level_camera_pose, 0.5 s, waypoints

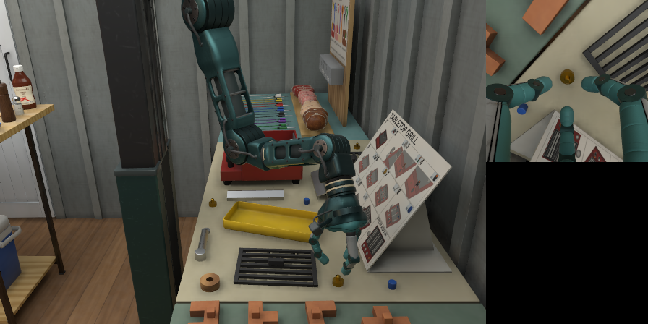R 191 563 768, 0 100 0, -24 0 97, 43, tips 0 -30 152, 26 15 152, -26 15 152. Base. Camera 627, -1 39 92, 100 3 0
R548641442500600500476500597043t500500500i500500500m500500500 B500500500

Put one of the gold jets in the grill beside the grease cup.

R548649442500600500476500597028t500509500i496498500m508495500
